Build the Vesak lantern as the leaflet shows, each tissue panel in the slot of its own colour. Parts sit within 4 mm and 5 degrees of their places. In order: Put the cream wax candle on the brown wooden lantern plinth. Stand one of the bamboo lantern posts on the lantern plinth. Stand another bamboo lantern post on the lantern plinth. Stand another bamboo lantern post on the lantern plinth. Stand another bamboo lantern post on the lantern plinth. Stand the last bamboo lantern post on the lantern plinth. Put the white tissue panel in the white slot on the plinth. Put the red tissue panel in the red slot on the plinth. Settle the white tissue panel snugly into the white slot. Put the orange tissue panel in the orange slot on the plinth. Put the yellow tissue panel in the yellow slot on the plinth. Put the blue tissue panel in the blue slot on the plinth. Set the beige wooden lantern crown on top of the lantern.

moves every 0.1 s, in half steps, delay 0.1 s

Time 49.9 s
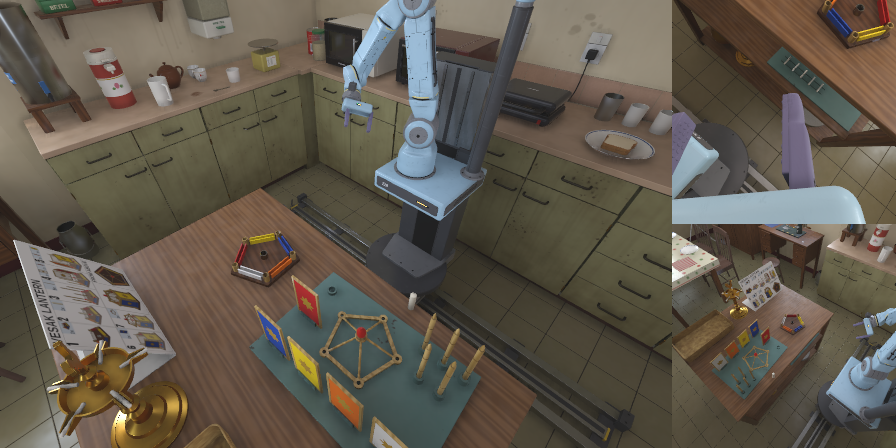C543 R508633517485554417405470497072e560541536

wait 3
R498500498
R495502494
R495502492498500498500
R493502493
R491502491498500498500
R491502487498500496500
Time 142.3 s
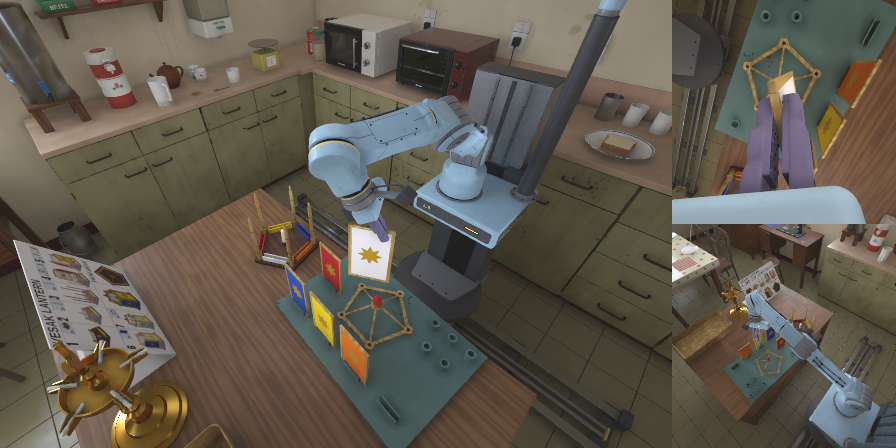C543 R523616365549586485473499404004e560586425

B500438500
B500435500
B500434499
B500432500
B500432500
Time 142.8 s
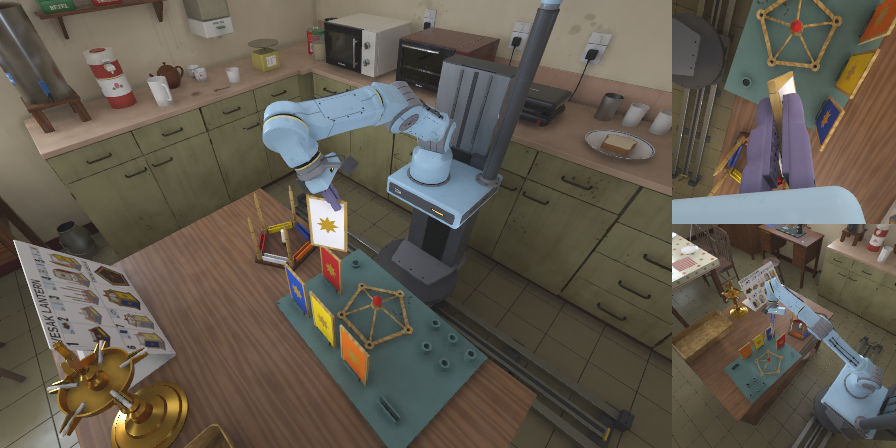C543 R499616390549586485473499404004e536586449

B500433500
B500436500
B500441500
B500444500
B500449500
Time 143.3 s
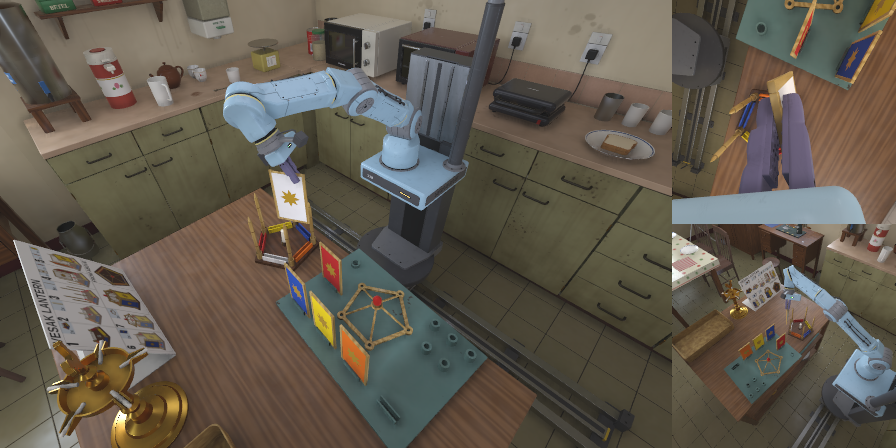C543 R474616416549586485473499404004e511586475

B500455500
B500463499
B500471500
B500478500
B500486500
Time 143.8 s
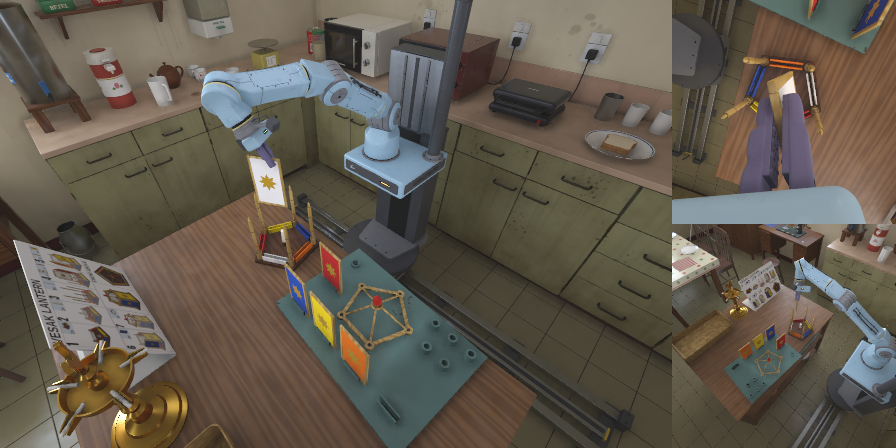C543 R458616433549586485472499404004e495586492

hold
hold
hold
hold
hold
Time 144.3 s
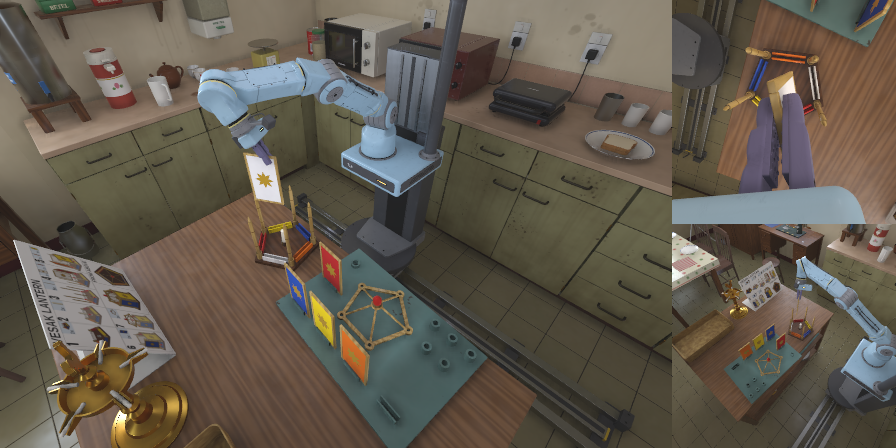C543 R456616435549586485473499404004e493586494

hold
R500518500
R500540498
R499562492502500500500
R497576488
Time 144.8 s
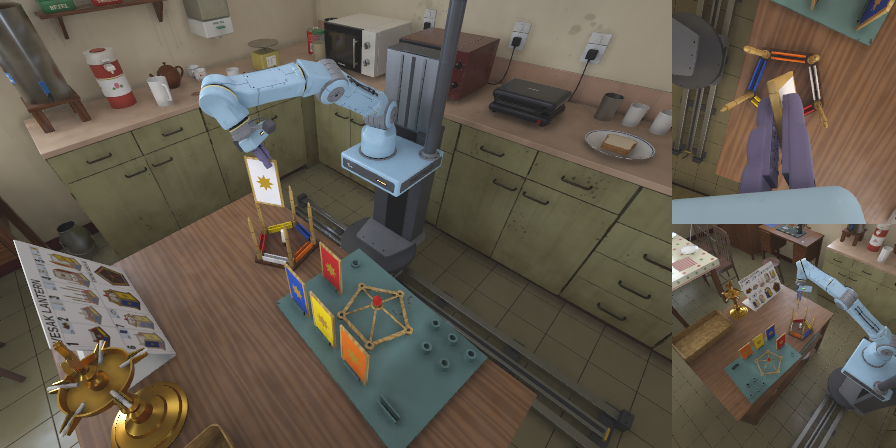C543 R456620435549586485472499404004e494586493

R494584484
R494584482
R496586482
R496584482
R494584484e500546474
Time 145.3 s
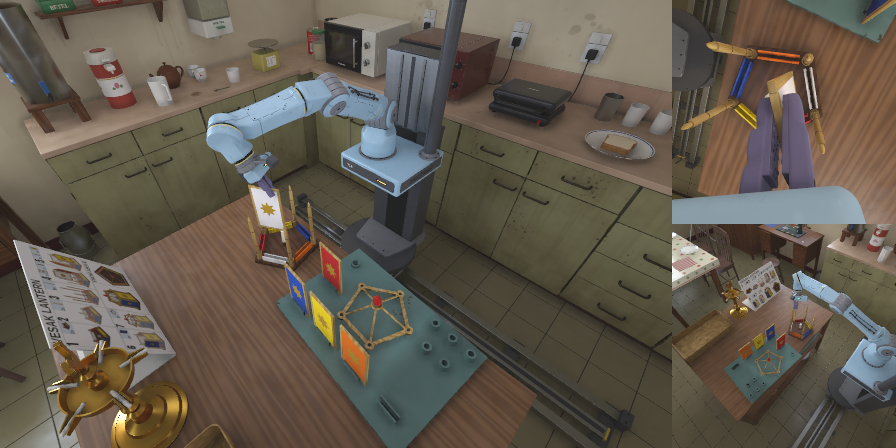C543 R454642431549586486472500404004e494594487

R494580484
R497566486
R497548490
R498524496
R500506498
